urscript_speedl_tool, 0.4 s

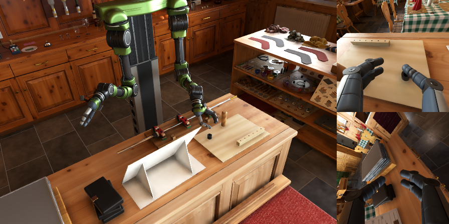R -500 824 1094, -51 58 -63, -19 64 74, 32, tips 0 -25 146, 12 24 147, -12 24 146. L 210 1000 1261, 63 55 -55, -74 19 -65, 40, tips 0 29 146, 12 -28 146, -12 -28 146. Base. Camera 1967, -3 58 81, 100 6 0

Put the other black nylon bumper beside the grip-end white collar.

speedl(in_tool([0.000, 0.000, 0.001, 0.00, 0.00, 0.00]), a=5) # right
rq_move(192) # right
set_thumb([0.000, 0.000, 0.000]) # right
set_index([0.000, 0.000, 0.000]) # right
set_middle([0.000, 0.000, 0.000]) # right
speedl(in_tool([-0.027, 0.052, 0.036, -0.03, -0.02, 0.12]), a=5) # left
rq_move(176) # left
set_thumb([0.000, 0.000, 0.000]) # left
set_index([0.000, 0.000, 0.000]) # left
set_middle([0.000, 0.000, 0.000]) # left
set_base([0.000, 0.000, 0.000])
